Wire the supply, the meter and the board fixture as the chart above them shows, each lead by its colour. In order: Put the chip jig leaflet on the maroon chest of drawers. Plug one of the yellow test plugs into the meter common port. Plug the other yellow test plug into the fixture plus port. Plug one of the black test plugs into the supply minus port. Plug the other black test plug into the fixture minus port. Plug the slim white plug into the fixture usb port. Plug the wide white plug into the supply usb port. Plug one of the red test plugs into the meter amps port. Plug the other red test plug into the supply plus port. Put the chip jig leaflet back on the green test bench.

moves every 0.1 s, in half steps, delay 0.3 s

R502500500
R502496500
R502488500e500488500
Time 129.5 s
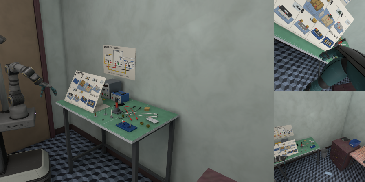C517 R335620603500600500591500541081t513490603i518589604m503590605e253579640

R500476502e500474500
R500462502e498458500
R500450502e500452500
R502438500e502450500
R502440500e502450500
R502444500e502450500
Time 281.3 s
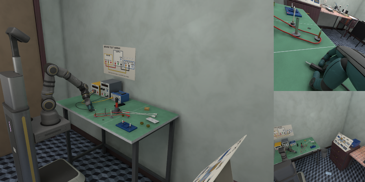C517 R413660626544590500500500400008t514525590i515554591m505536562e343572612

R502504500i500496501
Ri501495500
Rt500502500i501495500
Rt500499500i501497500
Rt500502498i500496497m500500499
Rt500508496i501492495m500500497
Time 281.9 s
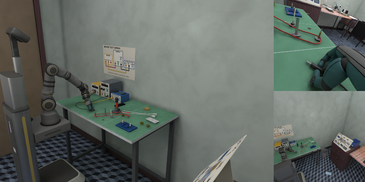C517 R413660626544590500500500400002t515528590i516548592m505536562e343572612

Rt501512494i502489493
Ri502490494m500500497
R502498500t501512494i502489494m500500497
R502490500t501512495
R502480500m500500497
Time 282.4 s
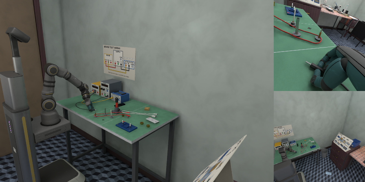C517 R413661626544590500500500400000t515529589i516546590m505536559e343572612

R500468500t501508497i501492496
R500464500t501504499i500495498m500500497
R500460500t501505498
R502470500m500501498
R502480500
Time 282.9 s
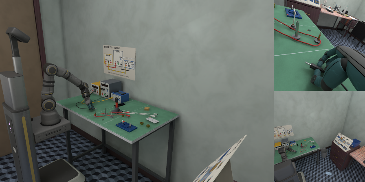C517 R413656626544590500500500400000t515529590i517547591m505536555e341572610

hold
R500498500
hold
hold
R512490514502498500500
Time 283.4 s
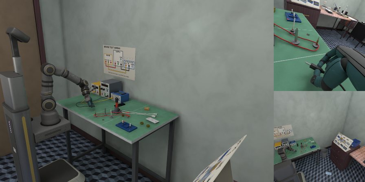C517 R413652626544590500500500400001t515529590i516547592m505537553e338572609

R525480533502492500500
R545478556506480501500
R555484573509466503500i501494497m500501499
R563492580511454504500t501507497i501493496
R562496578513444506500t502509496i502491495
R560498576515440506500t501510495i502490494
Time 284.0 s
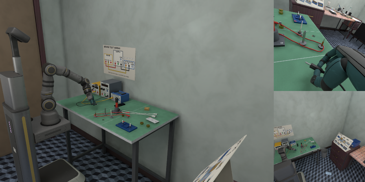C517 R419649634543590507510503401001t515529590i516547592m505538553e342572611

R559498572515438508500t502511494i502489493
R560502576513438508500t502512494i501488492
R562506576512440510500
R562518576509448509500t502514493i503487492e559518513
R557526572509458507500e567524514
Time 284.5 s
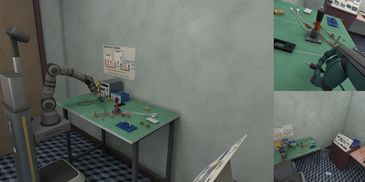C517 R432649652529591531550513414000t515529590i516546591m505538552e347573613

R549530559507474505500
R537524545505486503500
R522514525
R510506513
Rt501512494i502489493
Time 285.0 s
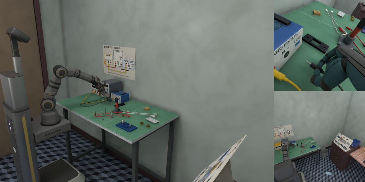C517 R443653666513590542570521432000t516529590i516546591m505538552e360578617

Rt500507497i501492496
Rt500506498i501494497
R502500500
R512502510498498500500
R522502523496496503500
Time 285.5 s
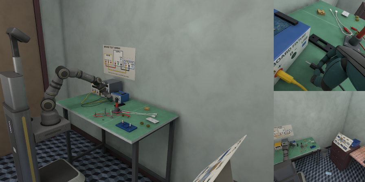C517 R444654668513590542571521433001t515529590i515546592m505538552e361579617

R527502528
R522500525
R517500518t501508496i501492495
R512500512t501507497i501493496
R509498509
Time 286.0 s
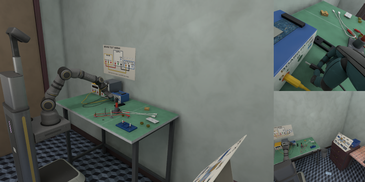C517 R447655672511591541572521434001t515529590i515546592m505538552e365582620

R509496507
hold
Rt502508497i502492496
Rt503509496i502491495
Rt503510495i502490494
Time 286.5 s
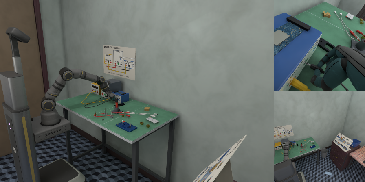C517 R449654673511591541572521434001t514529590i515546592m505538552e367583621

Rt503512494i501488492
Rt503514493i501486490
R496502499i502486491
R491504493
R491504493
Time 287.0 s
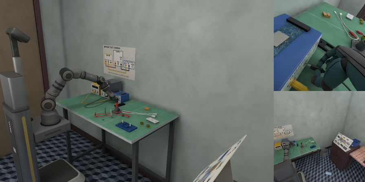C517 R449654673512591541572521433001t514529590i516547592m505538552e367583621

Rt503510495i502490493
R498500498t502506498i501494497
hold
hold
R500498500i501493496
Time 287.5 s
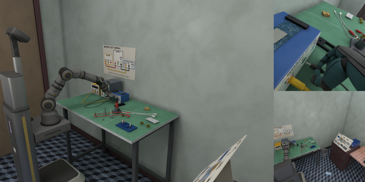C517 R448655673512590541572521434001t515529590i516546592m505538552e366582620

R500494500
R502490502
R505490505
R507494507
R507500509
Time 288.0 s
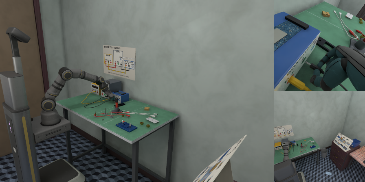C517 R448654673512590541572521434001t515529591i515546592m505538552e366582620

R509500507
hold
R504500501
hold
hold
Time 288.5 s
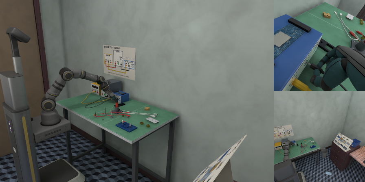C517 R449653674511591541572521434001t515529591i515546592m505538552e367583621

R505502507t502510496i502491494
R510504513t502512494i503489492
R515504516t502513493i503488491
R515502516t502514493i503486491
R513498516t503515492i503485490
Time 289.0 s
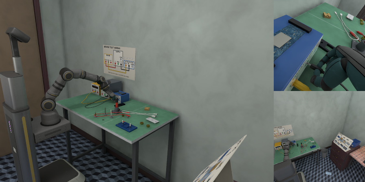C517 R450654675512590541572521434000t515529590i515546592m505538552e368584622

R513500516
hold
hold
hold
R505498507
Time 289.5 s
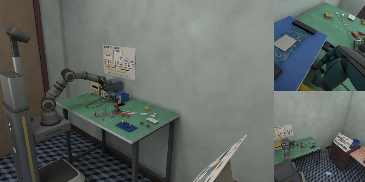C517 R452654676512591541571521433000t513530590i516546592m505538552e370585623

R503498504
R500498502
R498500498
hold
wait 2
Rt503512494i502488492
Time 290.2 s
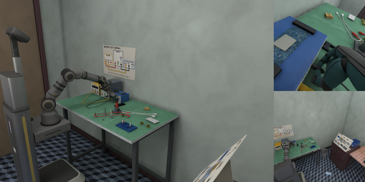C517 R452654676512590541572521434000t514530590i516546592m505538552e369585623

Rt501504498i500496498
Rt500499500i500501500
Rt500499500
Rt500498500i500502500
Rt500498500i500502500
Rt500494500i499507500m500499502
Rt500492500i499511499m500499505
Rt500494501i499508499m500498506
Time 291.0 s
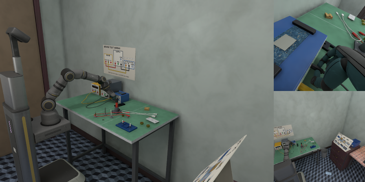C517 R452654676512590541572521434004t514527590i516549592m505538552e369585623

Rt500497500m500499506
R500496498m500500505
R497484490
R493468483m500500502
R486448474
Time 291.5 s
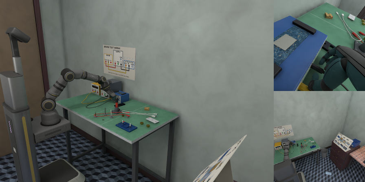C517 R451654676512591541572521434015t514520591i515559591m505536559e369585623

R481432470
R479424469
R480430475
R487452484
hold
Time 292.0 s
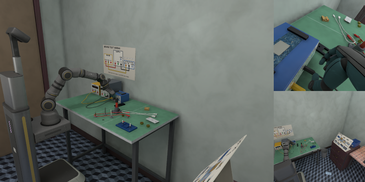C517 R449645672512590541572521434015t514520590i514559591m505536562e363580618

R500494498
hold
hold
R500500500 B500498500
B501491500
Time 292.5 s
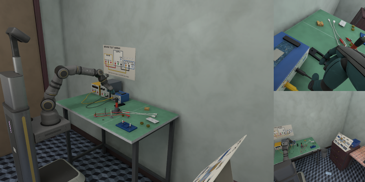C517 R447637669512590541572521434015t514520590i514559591m505536562e360578617

B501480500
B502468500
B502457500
B503448500
B504441500
B504436499
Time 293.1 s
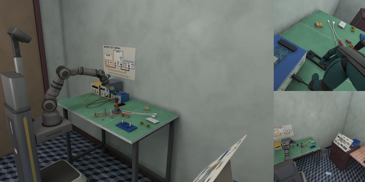C517 R454637663512591541572521434015t514520590i514559591m505536562e370578609

B504431499
B504429500
B504428500
B504430500
B504433500
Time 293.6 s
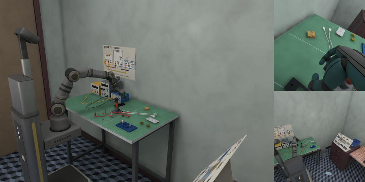C517 R479637643512591541572521434015t514520590i514559591m505536562e395578589

B504439500
B503446500
B503454500
B502464500
B502475499
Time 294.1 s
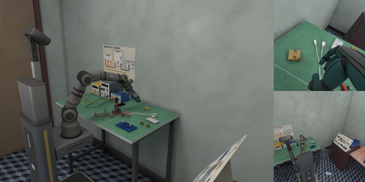C517 R506637622511590541572521434015t514520590i514559591m505536562e421578569

B501486500
hold
hold
hold
hold
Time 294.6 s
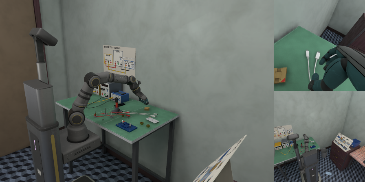C517 R517637613511590541572521434015t514520590i514559591m505536562e430578561

hold
R486510500498514498500
R474518500494528499500
R464520501490544498500
R466518501486554498500
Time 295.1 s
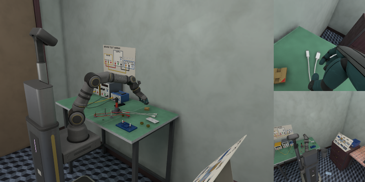C517 R517637613512591541571521432015t514520590i514559591m505536562e430578562

R470520502484560498500
R478522503484562498500
R484526502484562500500
R490528501484562502500
R492534501484562504500
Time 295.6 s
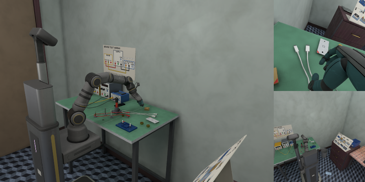C517 R510642613526593524540512409015t514520590i514559591m505536562e432581569

R494538503485560506500
R496540503489548506500
R498540500493534505500
R500528500
hold
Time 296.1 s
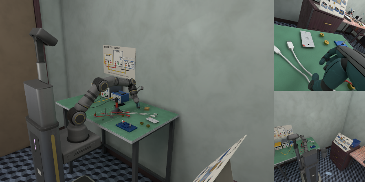C517 R508649613529596500495502400015t514520590i514559591m505536562e441594582

hold
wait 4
R502500498
hold
hold
R500498498
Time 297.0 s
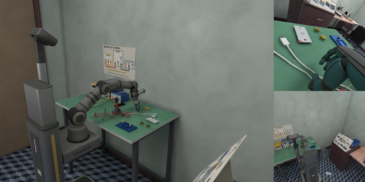C517 R508653613528596497488500401015t514520590i514559591m505536562e443597584

hold
hold
R508516499500504500500
R516530500498506502500
R516538500498508502500
R510532499
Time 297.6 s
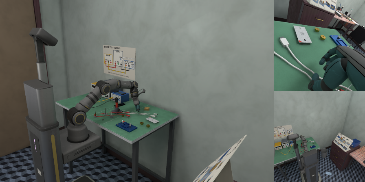C517 R508653613528596497488500401015t514520590i514559591m505536562e443597584

R504524499
R502516498
R502510500
hold
hold
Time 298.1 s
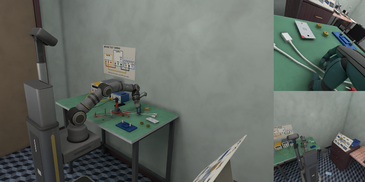C517 R510660613527596495484499401015t514520590i514559591m505536562e446602586

Rt501502501i500498501
Rt501504501i500496501
Ri500495500
Rt500504500i500495500
Ri501495500
Rt500503500i501495500
Ri501495500
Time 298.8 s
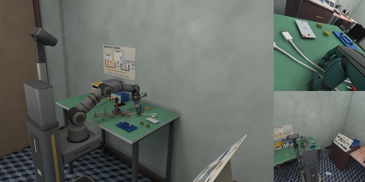C517 R510660613527596495484500401010t515523591i515555592m505536562e446602586

Rt500503500i500495500
Rt500503500i500495500
Rt500503500i501495500
Rt500503500i501495499
Rt500504500i501495499
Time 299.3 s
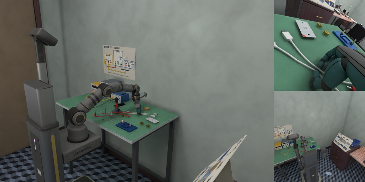C517 R510660613527596495484500401003t515526590i515547592m505536562e446602586

hold
Rt499505500i500495498
Rt500502499i500497498
Rt500506497i501494496m500500498
Rt501510495i502491493m500500497
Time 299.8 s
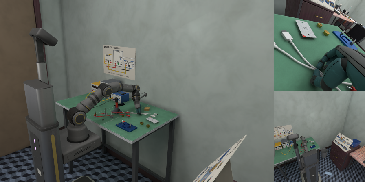C517 R510660613527596495484500401000t515529591i516543592m506536562e446602586

Ri502490493
R498500498m500500497
R491494493500498500500
R482488487500494500500m500500497
R471484480500488500500e479448469
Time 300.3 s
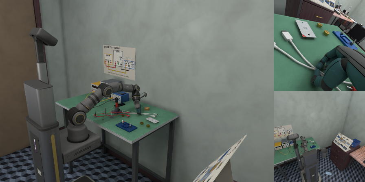C517 R510661613527596495484500401000t515529590i516543592m506536559e446602586

R464484475500484500500t500507497i501493496m500500497e472442462
R459486472500480500500t500506497i501494496
R459492472500480500500t500507497i501493495m500500498
R468504478500484502500t501508496i502492494m500501498
R480518487500488502500t500509496i501491494
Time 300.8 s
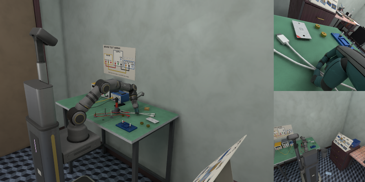C517 R504658608528596498493500400000t515529590i516543592m506536555e441592580

R491520493t501510495i502490493m500501499
Rt501507497i502493495
Rt500505498i501495497
hold
hold
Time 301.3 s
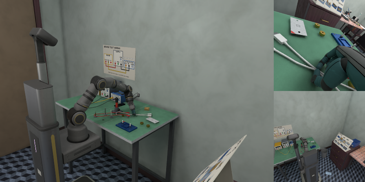C517 R500660606527596500502500400000t515529590i516543592m506538553e437587576

Rt500504498i501496497m500500501
Rt500499499i500503499m500500502
Rt500494500i499511499m500499505
Rt499492501i498513499m500499508
Ri498511500
Rm500500505
Rt500498499i500502500
hold
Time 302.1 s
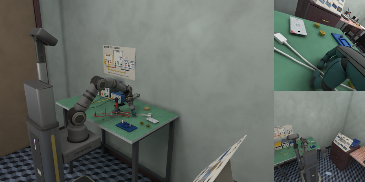C517 R500660606527596500502500400009t514524591i515554591m506536559e437587576

R500492500t500499500
R500478500
R500460500
R500444500
R502446500
R502464500t500501500
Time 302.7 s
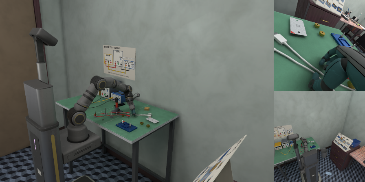C517 R500658606527596500502500400013t514521591i514557591m506536563e436586576

hold
hold
hold
R506482501500500498500t500502500i500498500
R517462504499498496500t500502499
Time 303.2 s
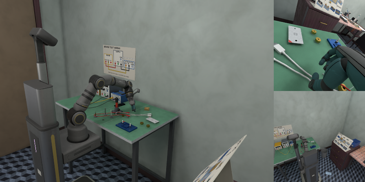C517 R500650606527596500502500400013t514522591i514557591m506536563e435585575

R542450508501496492500t500501500
R565454513500494488500t500502499i500498499m500500499
R588478517502490484500t501500500i500499500m499500500
R594506518501488480500t500501499i500498499m500500499
R579538514501490482500t500499501i500500501m500500501
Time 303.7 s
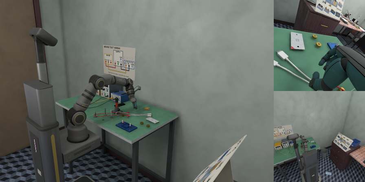C517 R506643607531595501503500400010t514524590i514555591m506536562e436586576

R558558509502492484500
R537560507i500501501
R527548504
R516528502
R508512501
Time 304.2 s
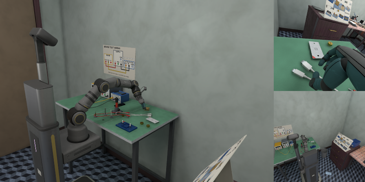C517 R522650610542591504510500400009t514523591i515555592m505536563e442594580

hold
hold
R509516503500496500500
R515530508500492500500
R519538507500492500500
R519532505500494500500
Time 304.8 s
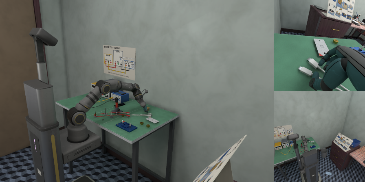C517 R524654610542591504510500401010t514523591i515555592m505536563e444596581

R514522502
R510516500
R506514501e510508497
Ri499502501
Ri499502502
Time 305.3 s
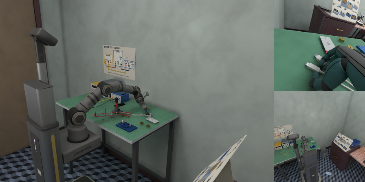C517 R527659611542590506515500401009t514523591i515554591m505536563e446599583

Ri499502502
Ri499503502
R502510500i499503503
R494498499
R485484496
R477470495i498503502
R475460496
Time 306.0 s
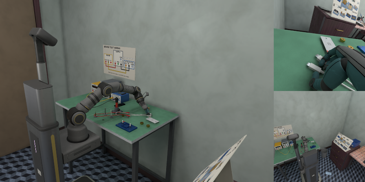C517 R527659612543590505515499401009t514523591i515554591m505536563e446599582

R483470496i500499499
R491484497
hold
Ri500499499
hold
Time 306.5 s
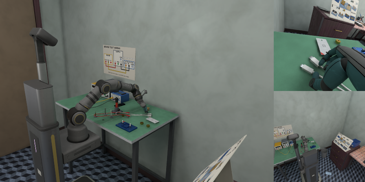C517 R523654611542590506515500401011t514523591i514556593m505536563e443594580

R504502501
R525508504500500502500
R548516507501502506500
R550526507
R537532505501502504500
R519528503
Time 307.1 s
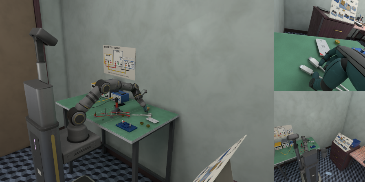C517 R525654611541591506515500401010t514523591i514555592m505536563e446598581

R508522501
hold
R498510500
R494508499
R487510496
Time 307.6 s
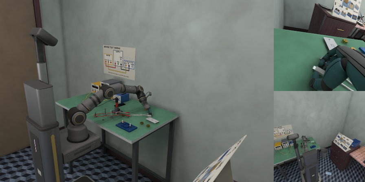C517 R531659612539592506513500401010t514523591i515555591m505536563e449604584

R481510495
R479510495i499501501
R485512496
Ri499502502
Ri499503502
